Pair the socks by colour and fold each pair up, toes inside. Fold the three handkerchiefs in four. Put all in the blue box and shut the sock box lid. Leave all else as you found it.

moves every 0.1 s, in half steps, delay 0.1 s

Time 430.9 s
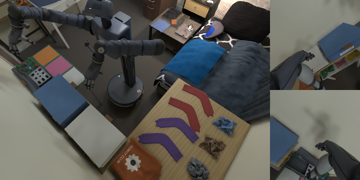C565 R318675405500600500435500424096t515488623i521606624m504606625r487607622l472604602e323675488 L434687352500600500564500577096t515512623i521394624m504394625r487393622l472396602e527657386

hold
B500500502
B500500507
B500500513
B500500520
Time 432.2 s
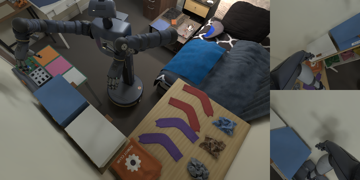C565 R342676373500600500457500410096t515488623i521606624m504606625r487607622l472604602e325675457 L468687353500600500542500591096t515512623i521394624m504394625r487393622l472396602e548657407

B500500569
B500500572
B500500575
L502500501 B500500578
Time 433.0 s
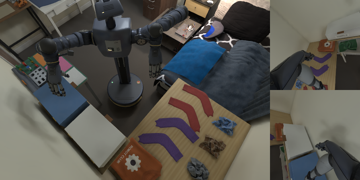C565 R403675336500600500502500400096t515488623i521606624m504606625r487607622l472604602e349674404 L524687374500600500497500600096t515512623i521394624m504394625r487393622l472396602e570658458

B500500584
B500500583
B500500582
B500500581
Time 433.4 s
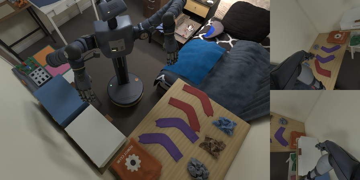C565 R446675328500600500531500405096t515488623i521606624m504606625r487607622l472604602e378674376 L551687400500600500469500595096t515512623i521394624m504394625r487393622l472396602e571658497

B500500578
B500500575
B500500572
B500500569
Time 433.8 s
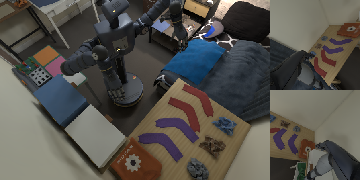C565 R477675331500600500549500413096t515488623i521606624m504606625r487607622l472604602e398674365 L566687422500600500450500587096t515512623i521394624m504394625r487393622l472396602e567658518

B500500565
B500500560
R497500500 B500500555
L498498499 B500500550
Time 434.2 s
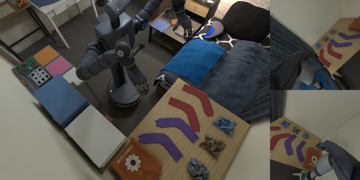C565 R509675340500600500567500426096t515488623i521606624m504606625r487607622l472604602e427675356 L576687448500600500433500574096t515512623i521394624m504394625r487393622l472396602e554658545

B500500544
B500500538
R497500497 L498500499 B500500532
B500500526
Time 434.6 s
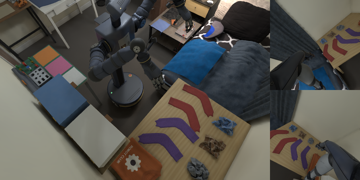C565 R524675347500600500575500433096t515488623i521606624m504606625r487607622l472604602e439675354 L579686462500600500425500566096t515512623i521394624m504394625r487393622l472396602e548657554

B500500519
B500500512
R497500497 L498500496 B500500506
hold
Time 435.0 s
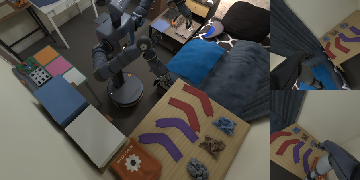C565 R530675351500600500578500437096t515488623i521606624m504606625r487607622l472604602e447675354 L579687469500600500422500562096t515512623i521394624m504394625r487393622l472396602e543657560

hold
hold
hold
hold
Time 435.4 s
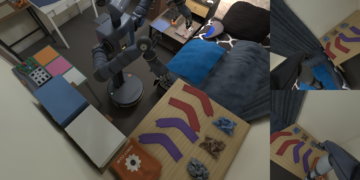C565 R530675351500600500578500438096t515488623i521606624m504606625r487607622l472604602e447675354 L579687468500600500422500562096t515512623i521394624m504394625r487393622l472396602e543657560

R502500501
R506506502503500497500
R513514509507498495500
R524522515511498494500
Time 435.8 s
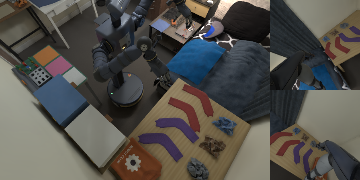C565 R532677352502600503578500438096t515488623i521606624m504606625r487607622l472604602e448676353 L579687468500600500422500562096t515512623i521394624m504394625r487393622l472396602e543657560

R533530523515498492500e507514495
R541540530522498490500e505518494
R545546536527498487500e508528491
R549552545533498486500e509534489
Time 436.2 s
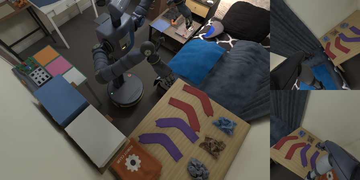C565 R539684357508599515579503439096t515488623i521606624m504606625r487607622l472604602e449679352 L579687468500600500422500562096t515512623i521394624m504394625r487393622l472396602e543657560

R551556554540498484500e508538488
R550558564547500485500e510544488
R549560571554504486500e510550488
R548558579561506487500e508554488
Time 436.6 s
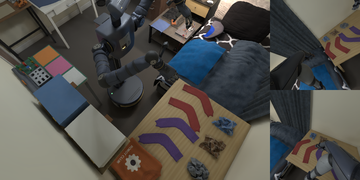C565 R551696371518587545580513442096t515488623i521606624m504606625r487607622l472604602e451687350 L579686468500600500422500562096t515512623i521394624m504394625r487393622l472396602e543657560

R543556585570508489500e502558489
R536550587579512494500e501562490
R530544581586514498500e499568492
R527538576592518503500e498572493
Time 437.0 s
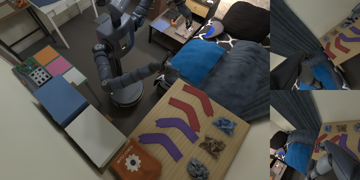C565 R560706391528550582578539451096t515488623i521606624m504606625r487607622l472604602e453699348 L579687468500600500422500562096t515512623i521394624m504394625r487393622l472396602e543657560

R522534566600522509500e500574497
R518530555605524516500e493574499
R514534539610526523500e490578502
R511536520616530528500e485580505
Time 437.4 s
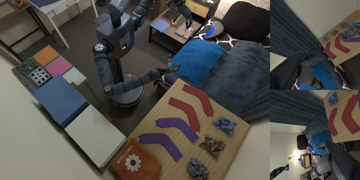C565 R566711405542484589566573482096t515488623i521606624m504606625r487607622l472604602e453715347 L579687468500600500422500562096t515512623i521394624m504394625r487393622l472396602e543657560

R510544503616532534500
R508552491616532537500
R507556482616532537500
R505552478616532534500
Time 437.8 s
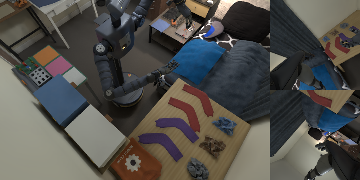C565 R570721402573437528547575547096t515488623i521606624m504606625r487607622l472604602e449735350 L579687468500600500422500562096t515512623i521394624m504394625r487393622l472396602e543657560

R505544478614534530500
R503538479613534526500e504568532
R498538477611532521500e507564535
R491546479608532522500e507564541
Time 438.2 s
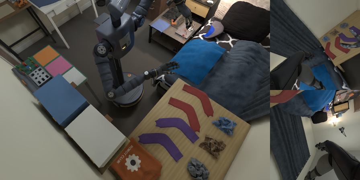C565 R571731395583460460552526581096t515488623i521606624m504606625r487607622l472604602e449751357 L579687468500600500422500562096t515512623i521394624m504394625r487393622l472396602e543657560

R483558486605532522500e506562545
R474568491601534521500e503560545
R466574497597536522500e501558548
R461580506593534524500e499554550
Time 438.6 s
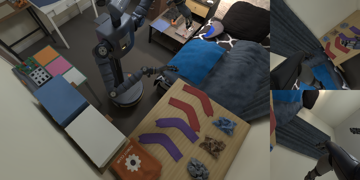C565 R565748391570519431572476566096t515488623i521606624m504606625r487607622l472604602e449764367 L579687468500600500422500562096t515512623i521394624m504394625r487393622l472396602e543657560

R453580515587534522500e497550550
R448578521580536524500e495546549
R445572527574534524500e495542549
R443566533569532525500e494538547
